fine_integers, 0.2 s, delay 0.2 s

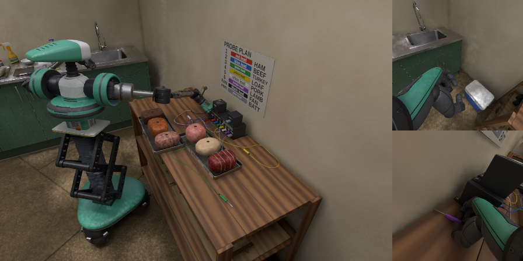R 430 -770 -4, 26 -25 -93, -49 -87 10, 1, tips 18 35 105, 19 57 107, 6 44 73, -10 40 65, -21 39 58. L 537 210 244, 17 -57 -81, -94 -33 3, 11, tips 18 -29 106, 17 -66 108, 6 -44 74, -10 -40 66, -22 -40 59. Base. Camera -1062 -959 905, 80 17 -57, 21 -98 0
42987,-76999,-434,28323,-7198,4727,60,1831,3461,10452,1861,5676,10689,610,4365,7287,-969,4009,6500,-2123,3888,5846,53746,20997,24379,21837,-15319,6845,1107,1751,-2865,10609,1728,-6590,10823,625,-4352,7389,-971,-4007,6567,-2155,-3959,5930,0,0,0

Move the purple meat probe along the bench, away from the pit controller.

42993,-77005,817,28319,-7183,4705,0,2123,5796,9135,2402,3472,9180,610,4374,6869,-966,4004,6071,-2009,3989,5419,53772,20958,24386,21838,-15320,6843,1131,1754,-2866,10607,1707,-6571,10812,621,-4395,7379,-971,-4007,6574,-2138,-3939,5885,1,1,1
